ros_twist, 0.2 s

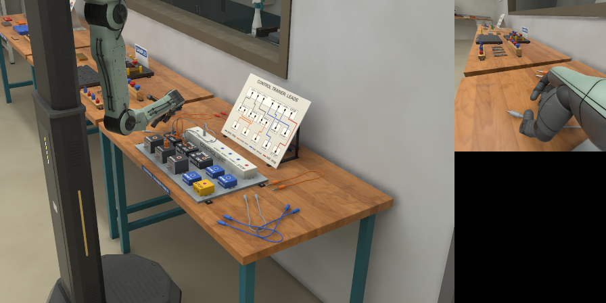R 393 361 49, -34 39 -86, 65 76 9, 13, tips 22 34 129, 23 79 131, 8 52 89, -13 49 80. Base. Camera -572 -1848 1078, 47 76 -44, 85 -52 1

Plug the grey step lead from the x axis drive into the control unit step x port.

twist: {linear: {x: 0.000, y: -0.002, z: -0.027}, angular: {x: 0.02, y: 0.01, z: 0.00}}
gripper: {position: 0.013}
thumb: {thumb_x: 0.000, thumb_y: 0.000, thumb_z: 0.000}
index: {index_x: 0.000, index_y: 0.000, index_z: 0.000}
middle: {middle_x: 0.000, middle_y: 0.000, middle_z: 0.000}
ring: {ring_x: 0.000, ring_y: 0.000, ring_z: 0.000}
cmd_vel: {linear: {x: 0.000, y: 0.000}, angular: {z: 0.00}}
